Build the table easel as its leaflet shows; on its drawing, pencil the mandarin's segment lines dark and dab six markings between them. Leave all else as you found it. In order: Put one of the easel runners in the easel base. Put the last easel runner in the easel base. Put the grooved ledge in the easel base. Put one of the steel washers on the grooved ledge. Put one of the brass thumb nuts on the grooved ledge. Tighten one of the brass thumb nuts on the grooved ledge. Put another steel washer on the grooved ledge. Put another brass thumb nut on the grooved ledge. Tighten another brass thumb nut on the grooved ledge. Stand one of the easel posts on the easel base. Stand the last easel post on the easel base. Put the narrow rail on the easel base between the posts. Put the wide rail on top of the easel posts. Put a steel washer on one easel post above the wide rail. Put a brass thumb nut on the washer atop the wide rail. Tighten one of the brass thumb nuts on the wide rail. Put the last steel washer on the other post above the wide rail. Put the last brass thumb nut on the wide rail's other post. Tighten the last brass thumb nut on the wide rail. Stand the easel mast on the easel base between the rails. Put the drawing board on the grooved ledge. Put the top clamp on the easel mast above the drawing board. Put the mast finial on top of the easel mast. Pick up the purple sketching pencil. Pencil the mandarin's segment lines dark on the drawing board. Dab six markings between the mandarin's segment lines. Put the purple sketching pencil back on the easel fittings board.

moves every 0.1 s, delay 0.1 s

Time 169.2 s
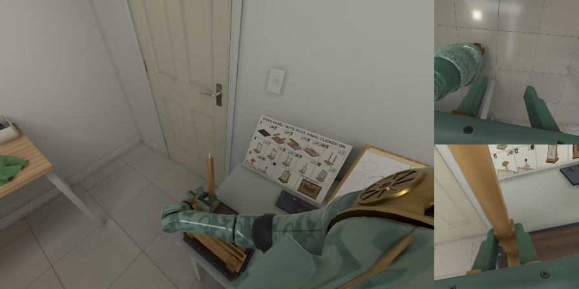C542 R495662350550552569581499442025e534613292 L372601239500600500429500571054e378550166 E465542

R500504501
R500505500
R500505500
R500505500
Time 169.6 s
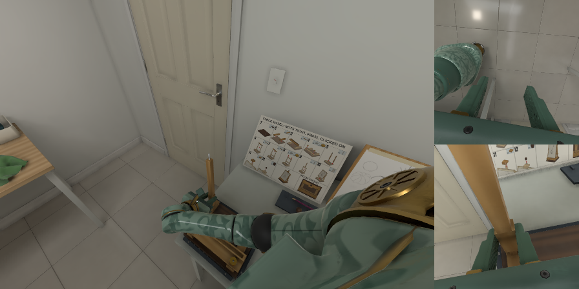C542 R495664350551552569581499442025e534612293 L372601239500600500429500571054e378550166 E465542

R500506500
R500506500
R500506500
R500506500
